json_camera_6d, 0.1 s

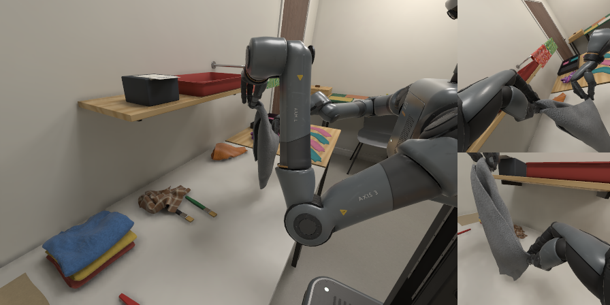R 196 -57 820, -35 94 -5, -92 -33 21, 0, tips 17 38 124, 24 52 125, 6 50 124, -13 47 121. L 78 -163 638, -3 61 80, 5 80 -60, 0, tips 14 -36 123, 24 -51 125, 6 -51 125, -13 -47 121. Base. Camera 1317, 2 -90 -43
{"right": {"position": [0.196, -0.057, 0.820], "rotation": [-0.181, -0.120, -0.976, -0.921, -0.328, 0.211], "gripper": 0.000, "thumb": [0.017, 0.038, 0.124], "index": [0.024, 0.052, 0.125], "middle": [0.006, 0.050, 0.124], "ring": [-0.013, 0.047, 0.121]}, "left": {"position": [0.078, -0.163, 0.638], "rotation": [0.998, -0.017, 0.056, 0.047, 0.796, -0.604], "gripper": 0.000, "thumb": [0.014, -0.036, 0.123], "index": [0.024, -0.051, 0.125], "middle": [0.006, -0.051, 0.125], "ring": [-0.013, -0.047, 0.121]}, "base": [0.000, 0.000, 0.000]}

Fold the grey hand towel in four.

{"right": {"position": [0.200, -0.076, 0.831], "rotation": [-0.182, -0.031, -0.983, -0.917, -0.355, 0.182], "gripper": 0.000, "thumb": [0.024, 0.081, 0.099], "index": [0.022, 0.024, 0.111], "middle": [0.006, 0.039, 0.117], "ring": [-0.013, 0.048, 0.121]}, "left": {"position": [0.078, -0.157, 0.642], "rotation": [0.987, -0.063, 0.146, 0.141, 0.764, -0.629], "gripper": 0.000, "thumb": [0.023, -0.077, 0.101], "index": [0.022, -0.024, 0.111], "middle": [0.006, -0.037, 0.117], "ring": [-0.013, -0.047, 0.121]}, "base": [0.000, 0.000, 0.000]}
